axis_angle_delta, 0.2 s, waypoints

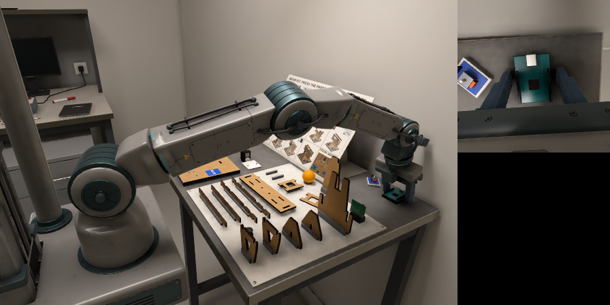R 828 -87 877, 32 2 -95, 6 -100 0, 60. Base. Camera 63 -554 1370, 38 82 -43, 90 -43 -1

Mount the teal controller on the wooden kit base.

position: 0.0 0.0 0.0; gripper: 1.5
base: 0.0 0.0 0.0
